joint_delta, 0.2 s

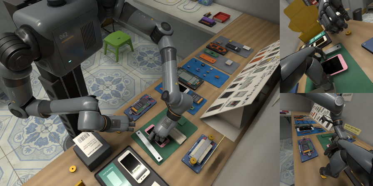R joints -19 13 -20 134 37 -78 2, 369 -67 77, -24 41 -88, 86 52 0, 43, tips 17 17 123, 26 77 124, 6 77 124, -15 77 121. L joints 60 35 -75 81 104 -51 -55, 529 -6 14, -7 0 -100, 12 99 -1, 31, tips 17 -14 110, 27 -79 111, 6 -44 70, -13 -41 61. Torso joints 750. Base. Camera 682 -430 819, -35 57 -75, 84 54 2

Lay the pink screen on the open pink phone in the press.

R501500500499500500500501t500500500i500500500m500500500r500500500 L499499501498502500497485t501489498i499509498m500500498r500500498 B500500500
